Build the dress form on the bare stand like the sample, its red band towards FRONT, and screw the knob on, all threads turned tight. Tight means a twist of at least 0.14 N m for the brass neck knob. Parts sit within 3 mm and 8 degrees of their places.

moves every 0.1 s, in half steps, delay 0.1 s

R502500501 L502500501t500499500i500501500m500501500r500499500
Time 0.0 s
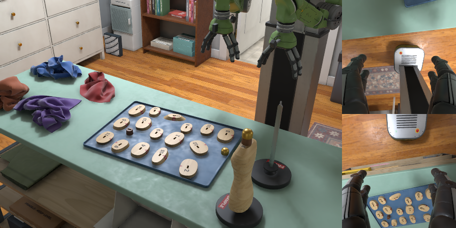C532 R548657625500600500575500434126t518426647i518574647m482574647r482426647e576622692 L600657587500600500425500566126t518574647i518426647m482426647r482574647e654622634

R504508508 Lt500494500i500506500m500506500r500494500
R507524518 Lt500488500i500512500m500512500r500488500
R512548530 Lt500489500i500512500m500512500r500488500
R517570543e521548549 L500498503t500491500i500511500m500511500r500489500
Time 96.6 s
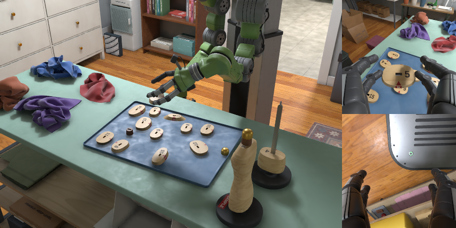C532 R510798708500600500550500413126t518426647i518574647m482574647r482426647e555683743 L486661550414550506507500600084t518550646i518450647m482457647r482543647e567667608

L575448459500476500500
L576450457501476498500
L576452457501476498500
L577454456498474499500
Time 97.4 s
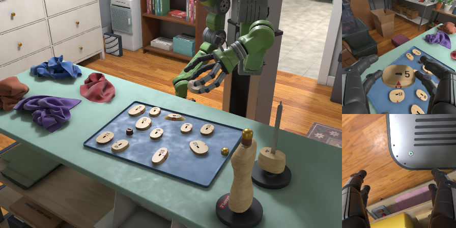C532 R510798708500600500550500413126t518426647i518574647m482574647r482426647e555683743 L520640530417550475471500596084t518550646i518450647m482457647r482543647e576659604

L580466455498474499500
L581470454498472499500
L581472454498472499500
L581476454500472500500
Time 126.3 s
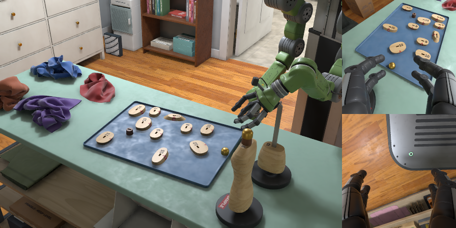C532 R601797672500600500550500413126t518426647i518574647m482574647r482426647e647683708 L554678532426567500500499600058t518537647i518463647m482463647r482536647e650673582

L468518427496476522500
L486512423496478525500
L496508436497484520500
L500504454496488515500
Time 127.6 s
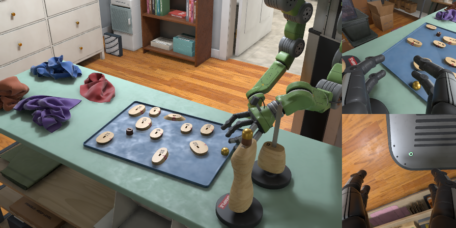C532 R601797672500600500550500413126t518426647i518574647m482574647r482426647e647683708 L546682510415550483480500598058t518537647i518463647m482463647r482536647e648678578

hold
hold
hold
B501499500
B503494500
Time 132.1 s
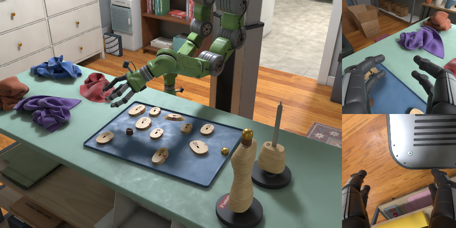C532 R495795737500600500550500413126t518426647i518574647m482574647r482426647e539681773 L440680576415550483480500598058t518537647i518463647m482463647r482536647e541676641

B501501501
B506506503
B510511504
B508510503
L499504494
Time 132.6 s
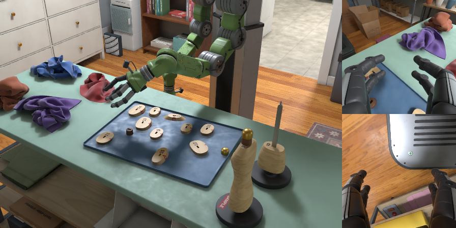C532 R494795734500600500551500414126t518426647i518574647m482574647r482426647e538681770 L440679573415550482479500598058t518537647i518463647m482463647r482536647e541676638

hold
hold
hold
hold
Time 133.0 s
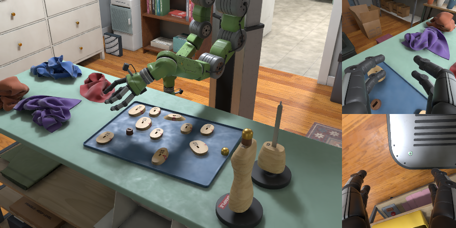C532 R494795732500600500551500414126t518426647i518574647m482574647r482426647e538681768 L441680571415550482479500598058t518537647i518463647m482463647r482536647e541676637

hold
hold
hold
hold
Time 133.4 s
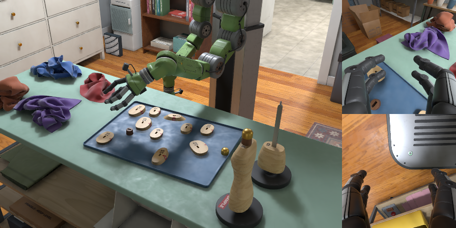C532 R494795732500600500551500414126t518426647i518574647m482574647r482426647e538681768 L440680570415550482479500598058t518537647i518463647m482463647r482536647e541676637

L506498505500492497500t500497500i500503500m500503500r500497500
L514500505501484496500t500495500i500505500m500505500r500495500
L521504509503472492500t500495500i500505500m500505500
L527506511505464491500t500495499i500507499m500507499r500492499
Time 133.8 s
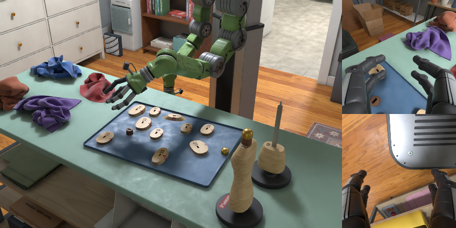C532 R494795732500600500551500414126t518426647i518574647m482574647r482426647e538681768 L442680571417551477473500596053t518534647i518465647m482466647r482534647e541677639

L526508515505460491500t500499500i500502500m500502500r500499500
L523512516505458491500
L522514517506460489500
L524516521506460489500m500499500
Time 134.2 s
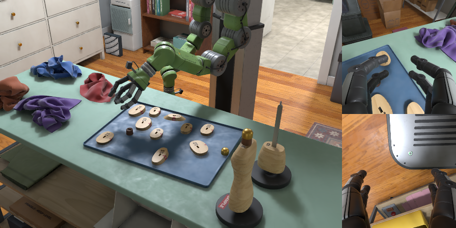C532 R494795732500600500551500414126t518426647i518574647m482574647r482426647e538681768 L448683573431558457446499584045t518531646i518470646m482470646r482530647e544678646

L538518532507460490500
L557518544508462493500
L568518550508464493500
L571520549508466493500
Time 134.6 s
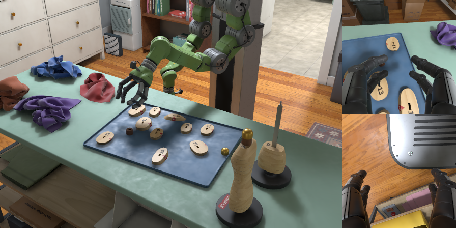C532 R494795732500600500551500414126t518426647i518574647m482574647r482426647e538681768 L457687579450564442424499565046t518531647i518469647m482469647r482531647e547678653

L575518547508468493500
L574518545506474495500
L562520535505480496500
L544518524505486496500
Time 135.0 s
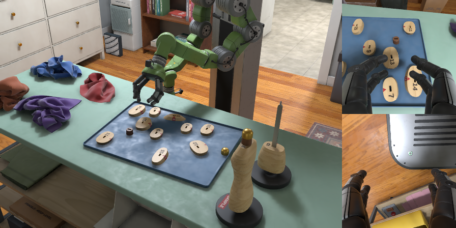C532 R494795732500600500551500414126t518426647i518574647m482574647r482426647e538681768 L473691589467569436411500546046t518531647i518469647m482469647r482531647e558678660

L527518514502492497500
L512518507
L503512502
L500504500
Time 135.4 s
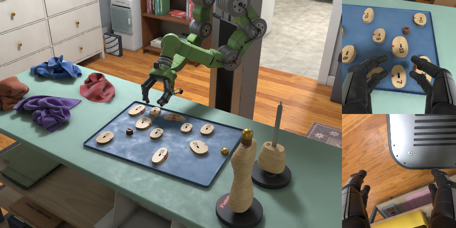C532 R494795732500600500551500414126t518426647i518574647m482574647r482426647e538681768 L480694593472570435408500539046t518531647i518469647m482469647r482531647e563679663

hold
hold
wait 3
L500500497
hold
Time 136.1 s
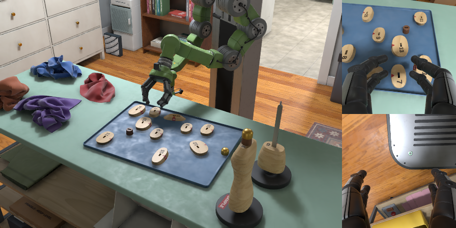C532 R494795732500600500551500414126t518426647i518574647m482574647r482426647e538681768 L480695593472570435408500539046t518531647i518469647m482469647r482531647e563679663

hold
hold
L500512500
L500524500503498500500
L502528501
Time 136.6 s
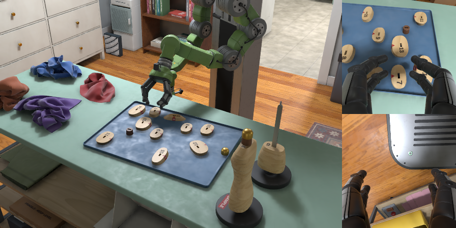C532 R494795732500600500551500414126t518426647i518574647m482574647r482426647e538681768 L480696592472570435408500539046t518531647i518469647m482469647r482531647e563679663

L502526501
L500520500
L500514500
L502510501
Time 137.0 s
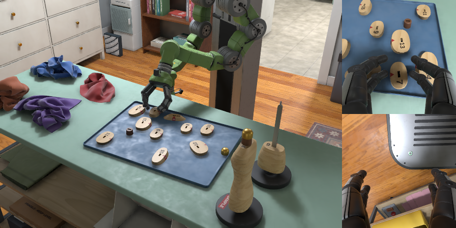C532 R494795732500600500551500414126t518426647i518574647m482574647r482426647e538681768 L480702592473571435408500539046t518531647i518469647m482469647r482531647e564680663

L502506501
L500502500
hold
hold
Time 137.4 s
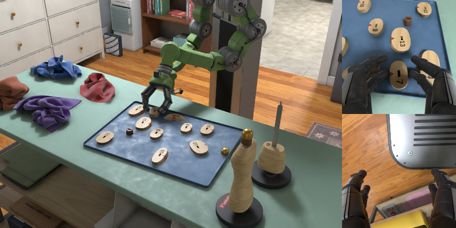C532 R494795732500600500551500414126t518426647i518574647m482574647r482426647e538681768 L480703592473571435408500539046t518531647i518469647m482469647r482531647e564681663

hold
Lm500504501r500495501
Lm500510498r500490498
Lm500510498r500490498
Lm500510497r500490497
Lm500510497r500490497
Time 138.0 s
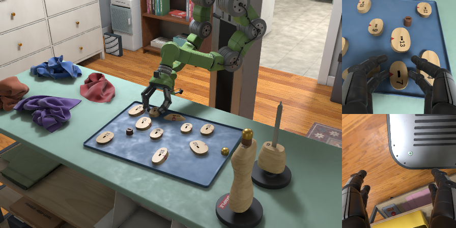C532 R494795732500600500551500414126t518426647i518574647m482574647r482426647e538681768 L480703592473571435408500539046t518531647i518469647m482473646r482526646e564681663

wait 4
Lm500505499r500495499
Lm500501500r500499500
Lt500501500i500499500m500499500r500501500
Lt500502500i500498500m500498500r500502500
Lt500503500i500497500m500498500r500502500
Lt500501500i500498500
Lm500497500r500504500
Lm500497500
Lm500497500
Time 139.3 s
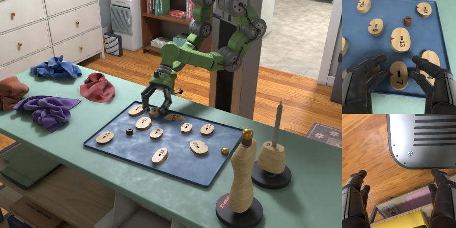C532 R494795732500600500551500414126t518426647i518574647m482574647r482426647e538681768 L480703592473571435408500539051t518533647i518467647m482470646r482530646e564681663

Lr500502500
L500498500
L500494500
L500486500
L500476500
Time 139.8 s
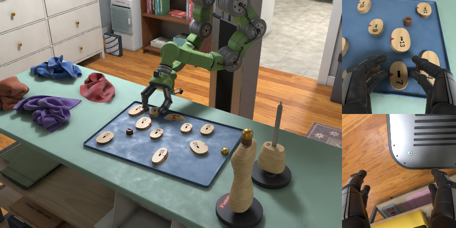C532 R494795732500600500551500414126t518426647i518574647m482574647r482426647e538681768 L480703592473571435408500539050t518533647i518467647m482468646r482533646e564681663

L491468488496500502500
L474464468490500503500
L459468451486500505500
L451480439485500506500
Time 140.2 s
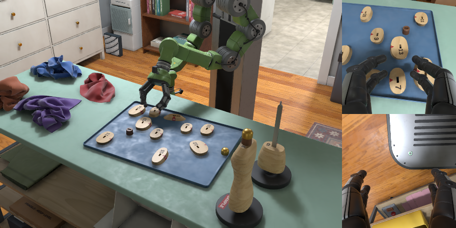C532 R494795732500600500551500414126t518426647i518574647m482574647r482426647e538681768 L477696589472569433408500539050t518533647i518467647m482467646r482533646e560680661

L456490443485500506500
L468492453485502506500
L483496467488502506500
L494496478491500505500
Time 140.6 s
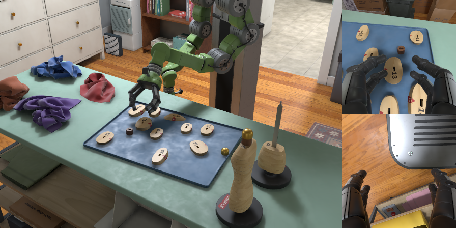C532 R494795732500600500551500414126t518426647i518574647m482574647r482426647e538681768 L468693577469560426408501539050t518533647i518467647m482467646r482533646e552680657

L499498489492500504500
hold
L500500500
hold
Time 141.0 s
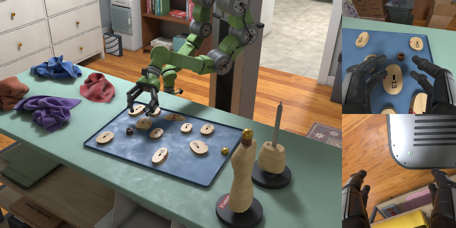C532 R494795732500600500551500414126t518426647i518574647m482574647r482426647e538681768 L467693573468555423408500539050t518533647i518467647m482467646r482533646e551681656

hold
B496498500
B486493500
B472487500
B460482500
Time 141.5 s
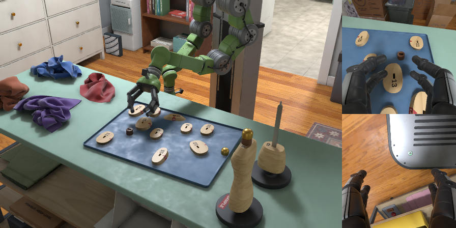C532 R495795734500600500551500414126t518426647i518574647m482574647r482426647e540681771 L467694575468556424408500539050t518533647i518467647m482467646r482533646e553681659

B453478500
B453478500
B459481499
L495506494 B471487499
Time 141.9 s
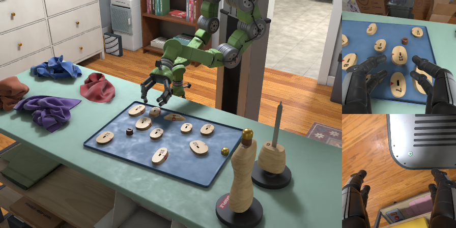C532 R508795752500600500551500414126t518426647i518574647m482574647r482426647e552681788 L481692594467555423408500539050t518533647i518467647m482467646r482533646e565681676

B486494500
hold
L496508492503500500500
L500502497
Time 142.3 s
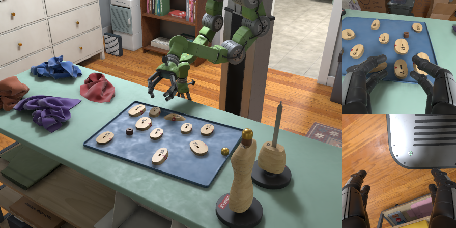C532 R512795759500600500551500414126t518426647i518574647m482574647r482426647e557681795 L485692601468555423408500539050t518533647i518467647m482467646r482533646e570681683

hold
hold
hold
hold
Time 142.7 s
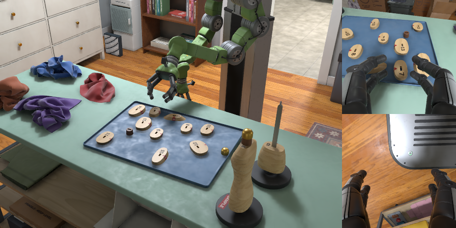C532 R512795759500600500551500414126t518426647i518574647m482574647r482426647e557681795 L485693600467556424408500539050t518533647i518467647m482467646r482533646e570681683

hold
hold
L491496488496500502500t500499500i500501500m500501500r500499500
L483496477493500502500t500498500i500503500m500503500r500497500
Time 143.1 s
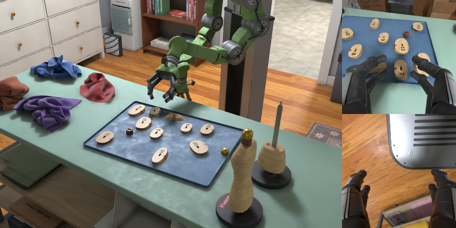C532 R512795759500600500551500414126t518426647i518574647m482574647r482426647e557681795 L485693600468556424408500539050t518533647i518467647m482467646r482533646e570681683

L479506471492500504500t500492499i500512498m500511498r500489498
L482514474492500504500t500498500i500503500m500502500r500498500
L491512485i500499500m500498500
L498504496i500495501m500495501r500504501
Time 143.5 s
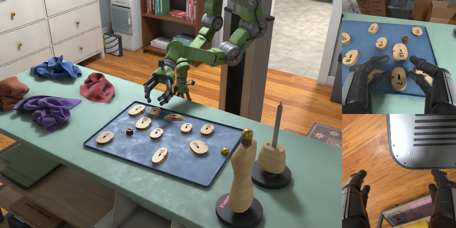C532 R512795759500600500551500414126t518426647i518574647m482574647r482426647e557681795 L481694594467551421408500539038t518528646i518474646m482474645r482526645e566682681

hold
hold
hold
hold
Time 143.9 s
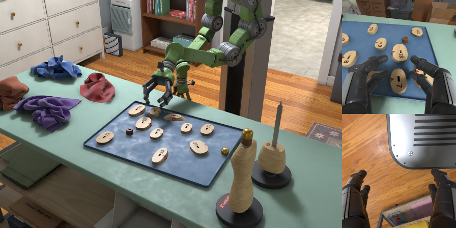C532 R512795759500600500551500414126t518426647i518574647m482574647r482426647e557681795 L480695594466550420408500539045t518530646i518470647m482469646r482530646e566682681

L502512501
L502524501
L502528501497500500500
L502528501
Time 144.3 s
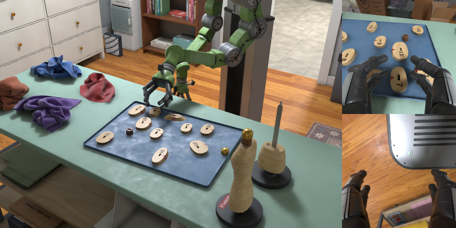C532 R512795759500600500551500414126t518426647i518574647m482574647r482426647e557681795 L480698594466550420408500539045t518530646i518470647m482469646r482530646e567683681

L502522501
L502514501
L502508501
L500506500
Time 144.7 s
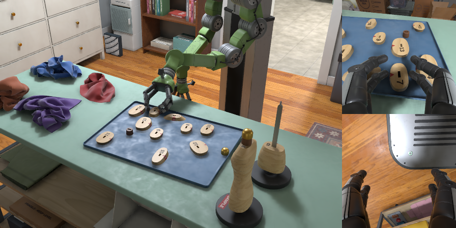C532 R512795759500600500551500414126t518426647i518574647m482574647r482426647e557681795 L480702594466549420408500539045t518530646i518470647m482469646r482530646e567684681

hold
hold
L502498501
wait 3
Lm500504501r500496501
Lm500510498r500490498
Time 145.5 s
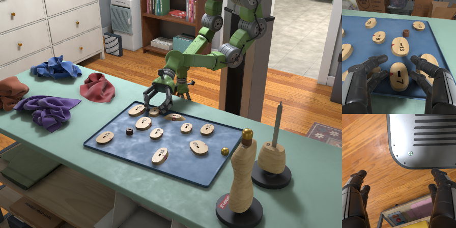C532 R512795759500600500551500414126t518426647i518574647m482574647r482426647e557681795 L480703594466549420408500539045t518530646i518470647m482469646r482530646e568684681

Lm500510498r500490498
Lm500510497r500490497
Lm500510497r500490497
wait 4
L502480501
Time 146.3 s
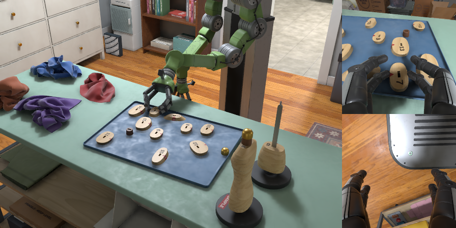C532 R512795759500600500551500414126t518426647i518574647m482574647r482426647e557681795 L480703594466549420408500539045t518530646i518470647m482473646r482526646e568684681

L505458496
L520444477500494500500
L539440456502488501500
L548440444500484500500
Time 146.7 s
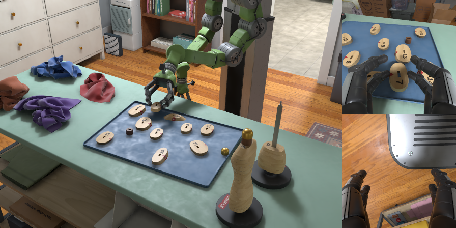C532 R512795759500600500551500414126t518426647i518574647m482574647r482426647e557681795 L483694590468549419407500536045t518530646i518470647m482473646r482526646e567683681

L555446439500482500500
L562450442500480500500
L570452448500480500500
L577456456500480500500
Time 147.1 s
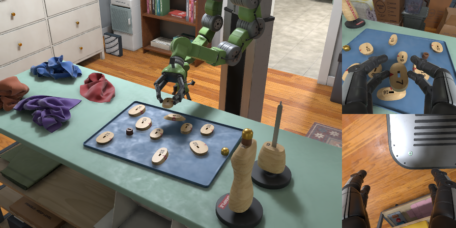C532 R512795759500600500551500414126t518426647i518574647m482574647r482426647e557681795 L496682577479550416403500523045t518530646i518469647m482473646r482526646e565679676

L581460461498482499500
L577458456498482499500
L572460452500480500500
L578464464500480500500
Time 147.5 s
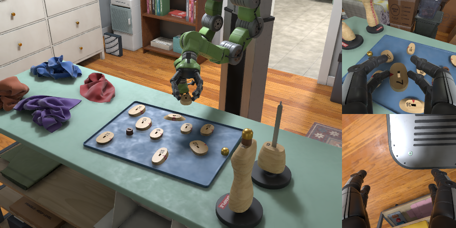C532 R512795759500600500551500414126t518426647i518574647m482574647r482426647e557681795 L514673567491550414400500510045t518530646i518469647m482473646r482526646e566677673

L589468480501480498500
L590470478500480500500
L589472470498480499500
L589472473498478499500
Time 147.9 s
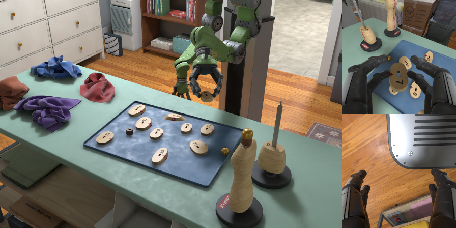C532 R512795759500600500551500414126t518426647i518574647m482574647r482426647e557681795 L533667561504550413400500495045t518530646i518469647m482473646r482526646e568675670

L589478480500478500500
L577486486500482500500
L559490492500488500500
L539494495500492500500
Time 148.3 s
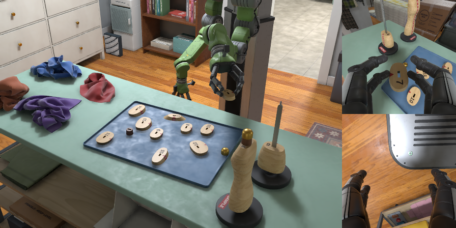C532 R512795759500600500551500414126t518426647i518574647m482574647r482426647e557681795 L551663556516550415402500482045t518530646i518469647m482473646r482526646e570673667

L522496497498494499500
L511498499500496497500
hold
hold
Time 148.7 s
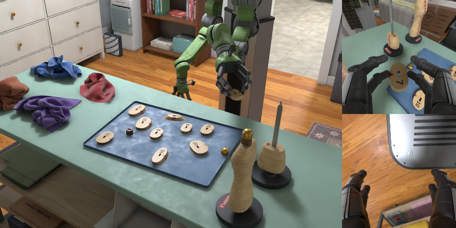C532 R512795759500600500551500414126t518426647i518574647m482574647r482426647e557681795 L556662555519550415402500478045t518530646i518469647m482473646r482526646e571673667

hold
hold
hold
L500498503
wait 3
B506499500
B518498500
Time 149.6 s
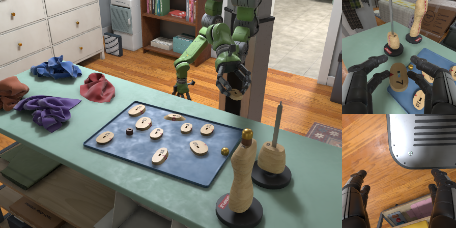C532 R512795759500600500551500414126t518426647i518574647m482574647r482426647e557681795 L556662556519550415402501478045t518530646i518469647m482473646r482526646e571673667

L496500499500500500500 B530496500
B541494500
B550493500
B555493500
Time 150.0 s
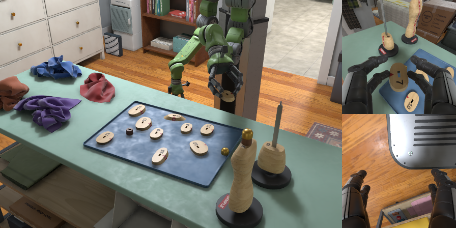C532 R501795754500600500551500414126t518426647i518574647m482574647r482426647e545681790 L545662551519550415402500478045t518530646i518469647m482473646r482526646e560673662

B558493501
B557493501
B555493500
B549493500
